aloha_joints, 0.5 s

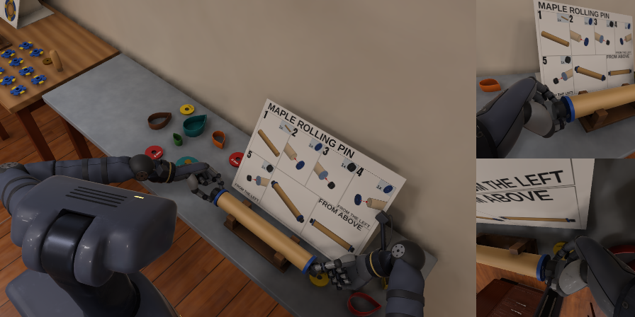R joints 47 36 -44 81 95 -100 73, 474 -130 857, -68 70 -23, 32 0 -95, 18, tips 15 24 124, 16 69 125, 7 45 63, -10 42 56, -22 42 51. L joints -8 69 -14 122 70 -20 39, 463 225 861, 14 -70 -70, -98 0 -19, 18, tips 15 -24 124, 15 -70 125, 6 -45 63, -10 -43 56, -22 -42 51. Torso joints 637. Base. Camera 19 -274 1795, 48 44 -76, 68 -73 0
[-0.139, 1.210, -0.243, 2.126, 1.229, -0.345, 0.684, 0.19, 0.015, -0.024, 0.124, 0.015, -0.070, 0.125, 0.006, -0.045, 0.063, -0.010, -0.043, 0.056, -0.022, -0.042, 0.051, 0.825, 0.623, -0.768, 1.407, 1.662, -1.739, 1.274, 0.19, 0.015, 0.024, 0.124, 0.016, 0.069, 0.125, 0.007, 0.045, 0.063, -0.010, 0.042, 0.056, -0.022, 0.042, 0.051, 0.637, 0.000, 0.000, 0.000]

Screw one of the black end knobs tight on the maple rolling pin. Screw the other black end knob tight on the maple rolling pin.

[0.145, 1.177, -0.361, 2.049, 1.406, -0.744, 0.795, 0.27, 0.015, -0.018, 0.124, 0.015, -0.076, 0.125, 0.006, -0.045, 0.063, -0.010, -0.044, 0.056, -0.021, -0.042, 0.051, 0.716, 0.742, -0.703, 1.702, 1.495, -1.485, 1.201, 0.27, 0.015, 0.018, 0.124, 0.017, 0.075, 0.126, 0.007, 0.045, 0.063, -0.010, 0.042, 0.056, -0.022, 0.042, 0.051, 0.637, 0.000, 0.000, 0.000]
